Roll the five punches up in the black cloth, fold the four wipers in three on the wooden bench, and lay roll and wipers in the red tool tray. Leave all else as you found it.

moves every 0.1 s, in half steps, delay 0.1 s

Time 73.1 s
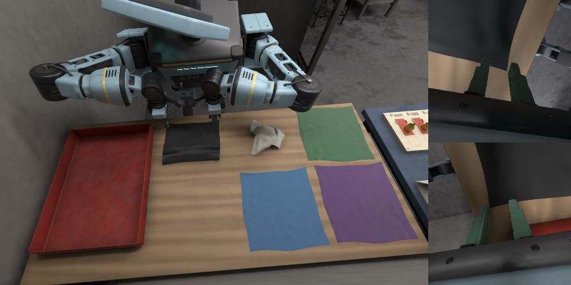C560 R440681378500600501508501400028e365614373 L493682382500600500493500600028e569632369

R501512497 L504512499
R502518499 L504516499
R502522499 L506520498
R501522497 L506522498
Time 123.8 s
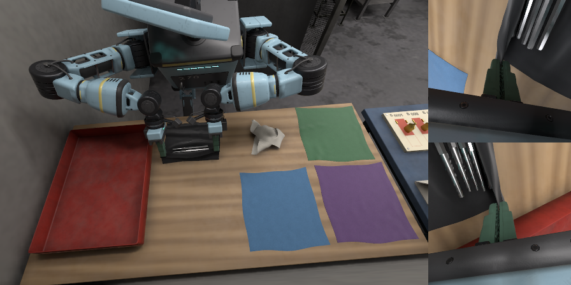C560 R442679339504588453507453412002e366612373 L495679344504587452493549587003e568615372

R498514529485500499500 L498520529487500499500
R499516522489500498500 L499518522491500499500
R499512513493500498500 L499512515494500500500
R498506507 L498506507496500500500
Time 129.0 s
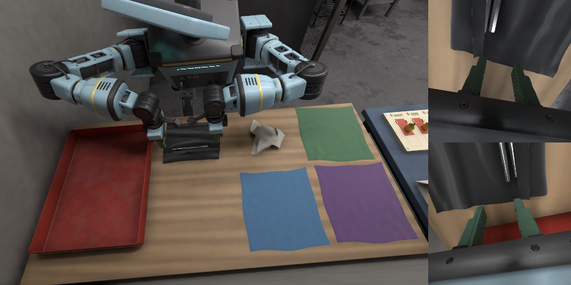C560 R441678351500600500508500400041e368612372 L494679356500600500492500600038e570620371

R501524485 L501524485
R499516498 L500516500
hold
hold
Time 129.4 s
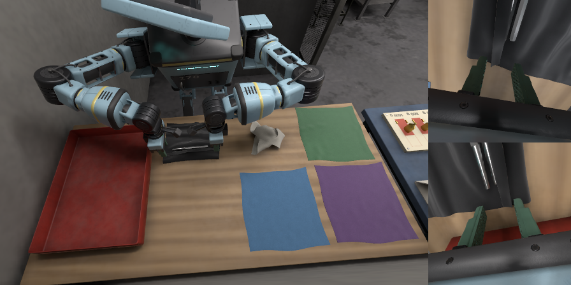C560 R441681345500600500508500400041e369614370 L495682350500600500492500600038e568622370

hold
R502512499 L500512500
R502522499e507504495 L500522500
R501526497 L500526500
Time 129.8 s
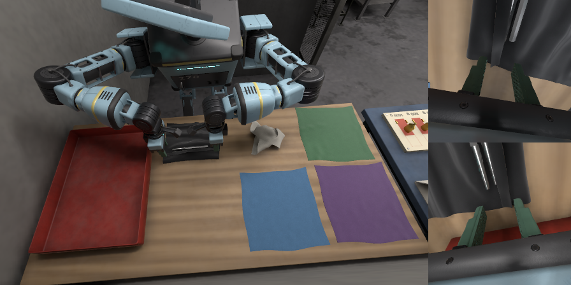C560 R441682345500600500508500400041e370615370 L494683350500600499492501600038e568623370

R501522497 L498522501
R501514497 L498514501
hold
R500500500
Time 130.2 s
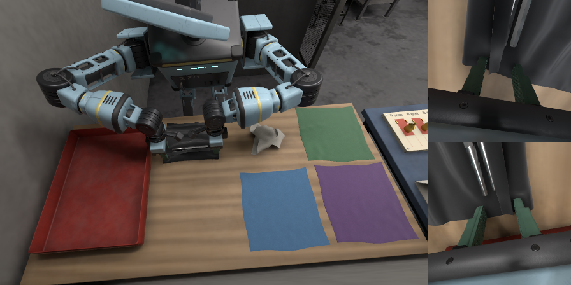C560 R442687345500600500508500400041e370616369 L494688350500600499492501600038e568626370

hold
R500500500500500500497 L500500500500500500497
hold
R500500500500500500497 L500500500500500500497
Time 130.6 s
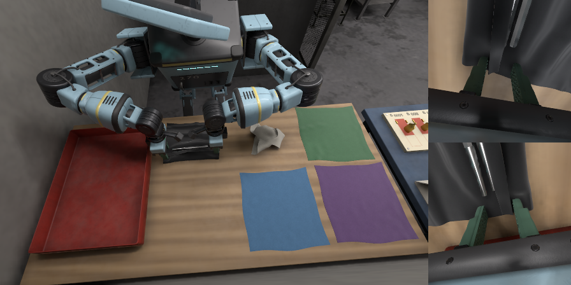C560 R442687345500600500508500400038e370616369 L494688350500600499492501600035e568626370

hold
R500500500500500500497 L500500500500500500497
hold
R500500500500500500497 L500500500500500500497
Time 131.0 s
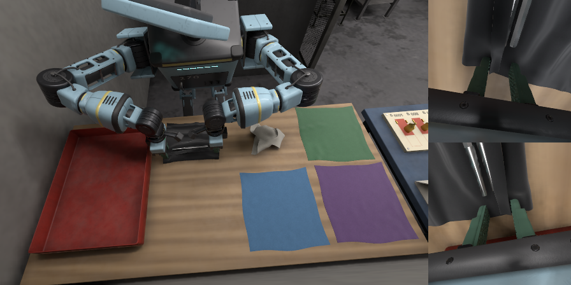C560 R442687345500600500508500400032e370616369 L494688350500600499492501600029e568626370

hold
R500500500500500500497 L500500500500500500497
hold
R500500500500500500497 L500500500500500500497
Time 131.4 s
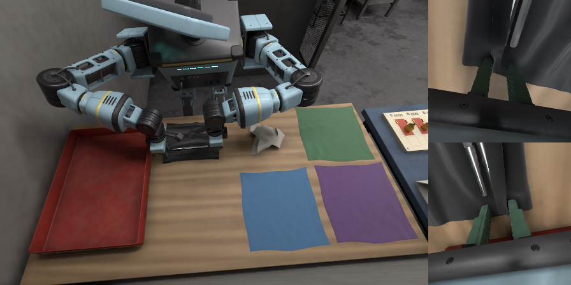C560 R442687345500600500508500400026e370616369 L494688350500600499492501600023e568626370

hold
R500500500500500500497 L500500500500500500497
hold
R500500500500500500497 L500500500500500500497
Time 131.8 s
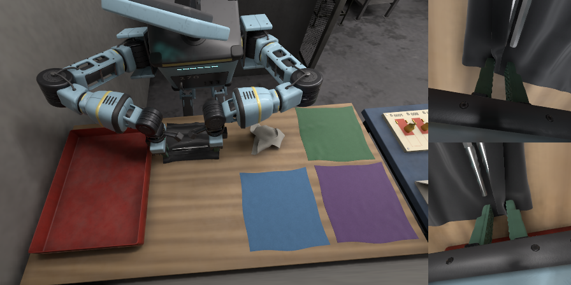C560 R442687345500600500508500400020e370616369 L494688350500600499492501600017e568626370

hold
R500500500500500500497 L500500500500500500497
hold
R500500500500500500497 L500500500500500500497
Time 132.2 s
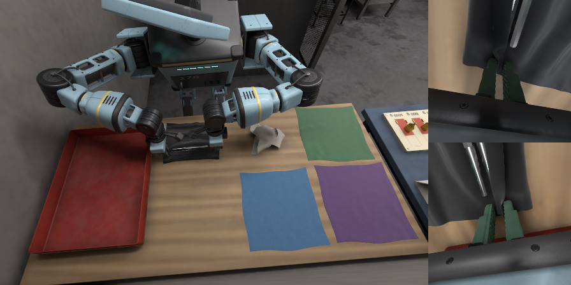C560 R442687345500600500508500400014e370616369 L494688350500600499492501600011e568626370

hold
R500500500500500500497 L500500500500500500497
hold
R500500500500500500497
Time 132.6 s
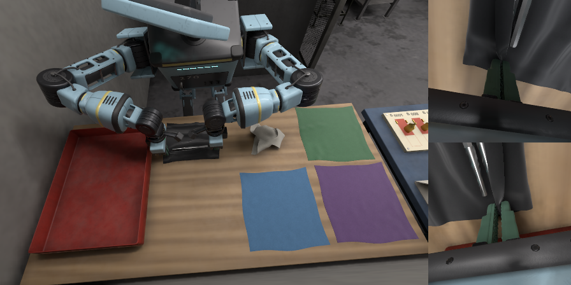C560 R442687345500600500508500400007e370616369 L494688350500600499492501600002e568626370

hold
hold
hold
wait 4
R501496502494500500500 L500496500492500501500
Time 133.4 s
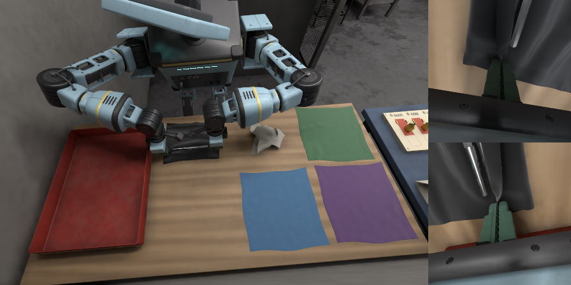C560 R442687345500600500508500400002e370616369 L494688350500600499492501600002e568626370

R500490504485500499500 L501490502485500499500
R498484505476500498500 L500484506478500498500
R498482505471500498500 L500482506471500498500
R498488507470500498500 L500488506470500498500e505472507
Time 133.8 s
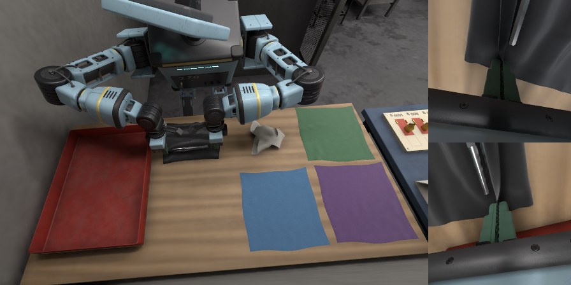C560 R441685345501599489508489401002e368614370 L494686351501599489492511599002e569623370

R499494509469500497500 L501494508470500498500
R499498509469500497500e491492510 L500498511469500497500
R497502510471500498500e496494506 L500502511469500497500
R499502509473500497500e501500502 L499502509473500497500
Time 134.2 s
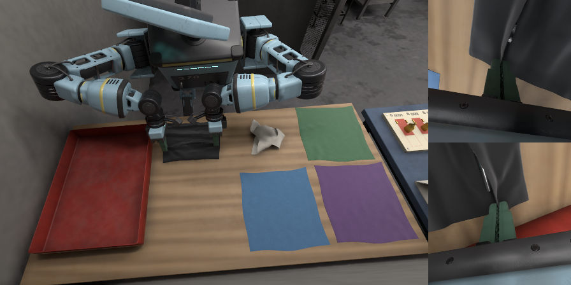C560 R441683347503594466507466406002e366612373 L494684352503594466493534594002e569618371

R499502509476500498500 L501502508478500498500
R498500507480500499500 L500500506480500499500
R500502504487500500500 L500500504485500499500
R501502502494500500500
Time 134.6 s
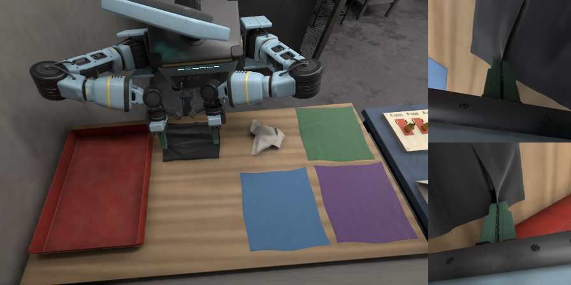C560 R441684349504586449506449414002e365613373 L494685354504586449493551586002e566617370

R500500500
hold
hold
hold
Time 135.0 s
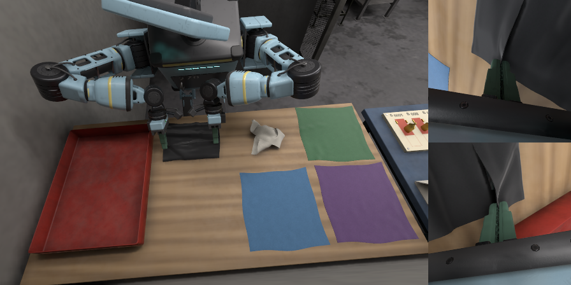C560 R441684349504585447506447416002e366613373 L494684354504584446493554584002e565617370

hold
L501502502
hold
hold
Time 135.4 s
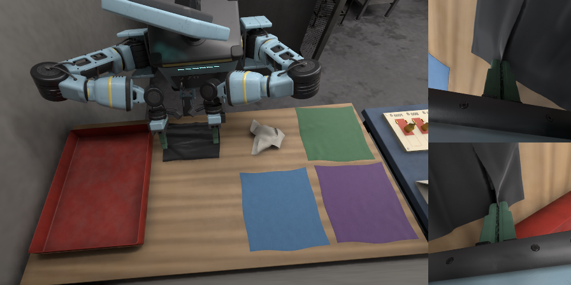C560 R441684349504585447506447416002e366613373 L494685354504584447493554584002e565617370

hold
R500500500500500500522 L500500500500500500522
hold
hold
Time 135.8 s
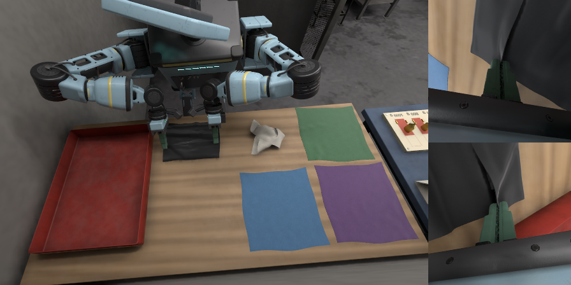C560 R441684349504585447506447416007e366613373 L494685355504584447493554584008e565617370

hold
hold
hold
R501498508509500501503 L500498506509500501503
R499494515518500502500 L501494515517500500500
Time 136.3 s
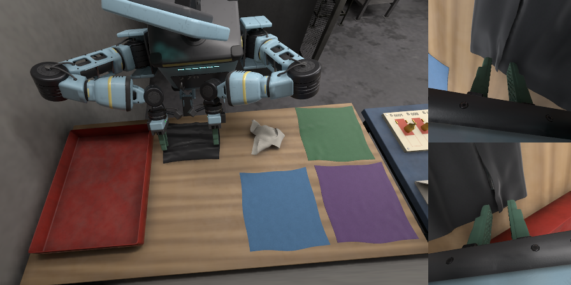C560 R441684349504585447506447416024e366613373 L494685355504584447493554584024e565617370

R498488522525496504500 L502490523523504500500
R498484529528490507500 L501486527529510498500
R500482528527484509500 L501480527528516496500
R501480525524478508500e497482510 L503478525526522495500
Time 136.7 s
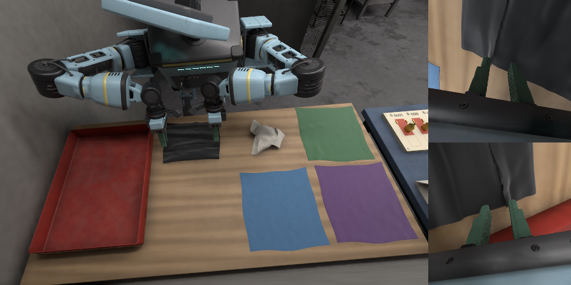C560 R440682354503593462511462408027e365611375 L495683359503592462497538592027e568616371

R500480523522474509500e499482509 L505480524524524495500
R500478523522474509500 L504480522524526495500e509492507
R500482523520472508500 L504482522521528494500e508492505
R499484522517470506500 L502484523518530496500
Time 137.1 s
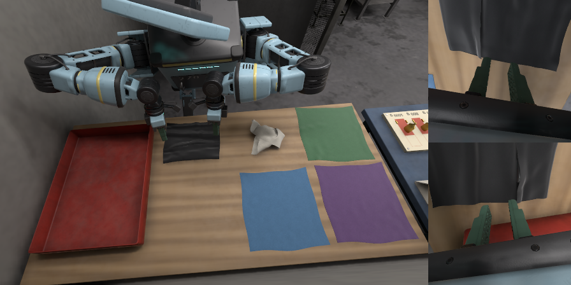C560 R441677359502598480530480407027e365607376 L495678364501598479515520597027e571615373

R499490522513470506500 L501490521514532497500
R501496521510468505500 L501494519509532497500
R501500521508466504500 L501500519505532496500
R502500518505466502500 L498502518503534497500
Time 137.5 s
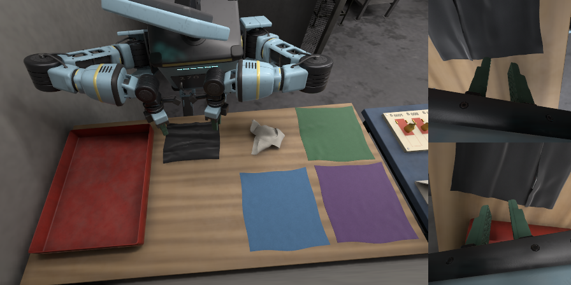C560 R441675364501600491552491415027e365607376 L496675369501599490538509592027e572615374

R501502521505466502500 L498502518503536497500
R501502521505464502500e502500499 L498502518503536497500
R502502518503464503500 L498502518503534497500
R502502518503466503500 L499502520504534499500e496502500
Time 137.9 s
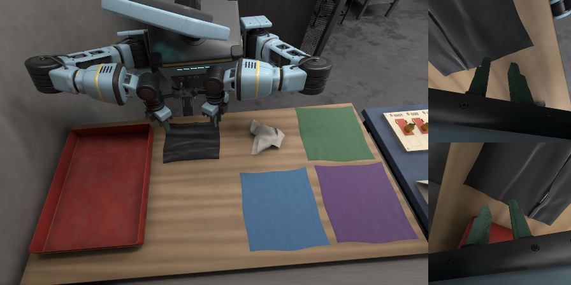C560 R441675368501600495573496432027e365608376 L495676373501600492562506579027e572616373

R501502521505466502500 L499502520504534499500e496500500
R501500521505466502500 L500502517504534499500e496502500
R501500519504466500500 L498502518504534499500
R501502519506466500500 L498502518504534499500
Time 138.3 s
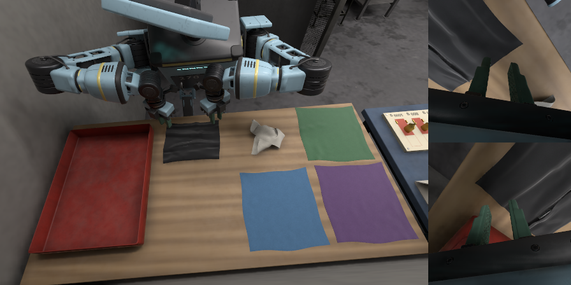C560 R441675373500600498588499453027e366608375 L495676377500600495580503560027e571617373

R502502518506466500500 L498500518504534499500
R503502520504466500500 L500502517504534499500
R503502520504466500500e503498497 L500502517504534499500
R501504519504466499500 L498504518502534499500
